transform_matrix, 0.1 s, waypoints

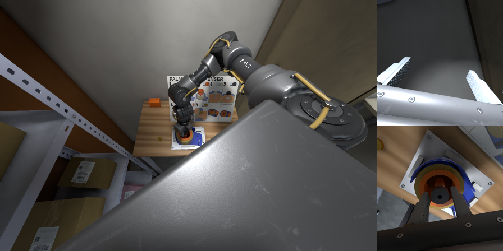R 393 -221 89, 0 -1 -100, 22 -98 1, 41. L 426 -267 1018, 45 -89 -2, -72 -35 -60, 110. Base. Head -36 60. Camera 104 -39 749, 41 -29 -87, -59 -81 0
right matrix: 0.976 0.217 -0.002 0.393 0.217 -0.976 -0.009 -0.221 -0.004 0.008 -1.000 0.089; gripper: 0.041
left matrix: -0.530 -0.719 0.450 0.426 -0.281 -0.351 -0.893 -0.267 0.800 -0.600 -0.016 1.018; gripper: 0.110
base: 0.000 0.000 0.000
head: -0.627 1.046

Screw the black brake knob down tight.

right matrix: 0.562 0.827 0.004 0.393 0.827 -0.561 -0.007 -0.221 -0.003 0.007 -1.000 0.088
left matrix: -0.529 -0.721 0.447 0.425 -0.279 -0.350 -0.894 -0.267 0.801 -0.598 -0.016 1.018
head: -0.618 1.044
